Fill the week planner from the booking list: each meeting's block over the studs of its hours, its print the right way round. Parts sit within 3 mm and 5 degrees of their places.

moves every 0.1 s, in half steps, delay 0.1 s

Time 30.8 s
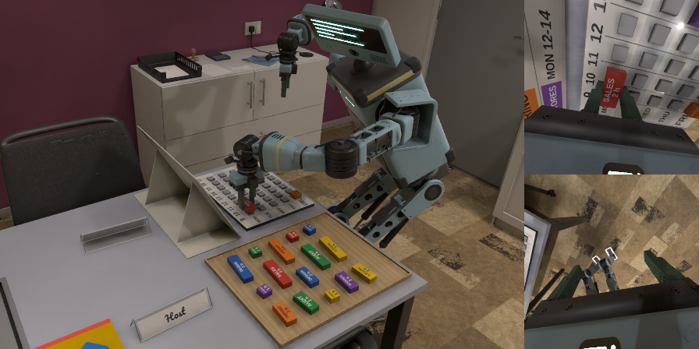C530 R531687750500600500516500599110e578613807 L494732593500600500582500557030e563668560

L500516500
L500514500
L500510500
L500504500
hold
hold
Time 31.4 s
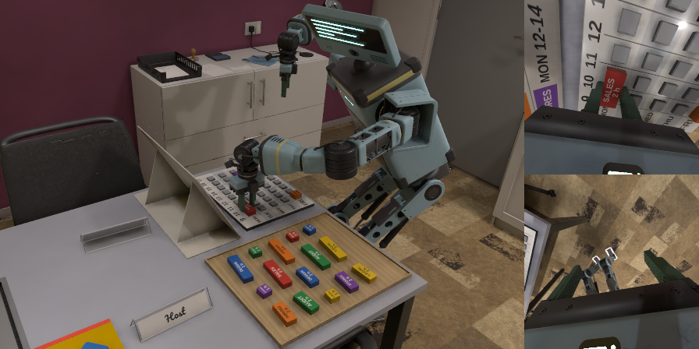C530 R531687750500600500516500599110e579613807 L494735593500600500582500557030e563669560

L500500500
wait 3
L500500500500500500510
L500500500500500500507
hold
hold
L500494500
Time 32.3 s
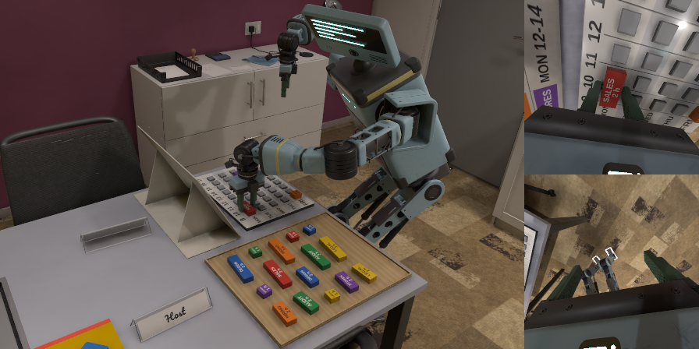C530 R531687750500600500516500599110e579613807 L494735593500600500582500557037e563669560

L500476500
L509462495
L531460484
L554468471500500500511
L578482459
